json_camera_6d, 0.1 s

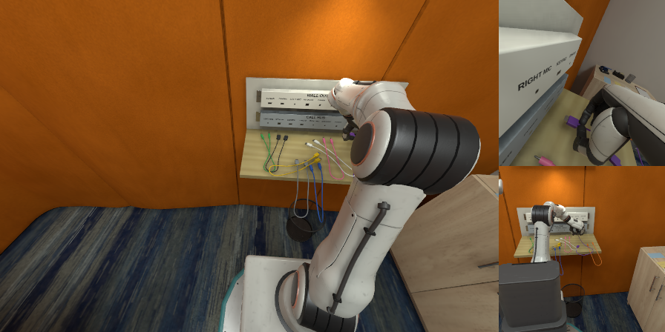R 478 -116 763, 10 52 85, 99 4 -15, 0, tips 25 55 154, 27 76 156, 9 62 98, -14 58 87, -30 56 79. Base. Camera 1418, 0 -67 -74
{"arm": {"position": [0.478, -0.116, 0.763], "rotation": [0.112, -0.854, 0.508, 0.988, 0.043, -0.147], "gripper": 0.000, "thumb": [0.025, 0.055, 0.154], "index": [0.027, 0.076, 0.156], "middle": [0.009, 0.062, 0.098], "ring": [-0.014, 0.058, 0.087], "little": [-0.030, 0.056, 0.079]}, "base": [0.000, 0.000, 0.000]}

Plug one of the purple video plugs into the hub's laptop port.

{"arm": {"position": [0.478, -0.116, 0.763], "rotation": [0.110, -0.856, 0.505, 0.989, 0.042, -0.144], "gripper": 0.000, "thumb": [0.025, 0.058, 0.153], "index": [0.027, 0.072, 0.154], "middle": [0.009, 0.062, 0.096], "ring": [-0.015, 0.058, 0.087], "little": [-0.030, 0.057, 0.078]}, "base": [0.000, 0.000, 0.001]}
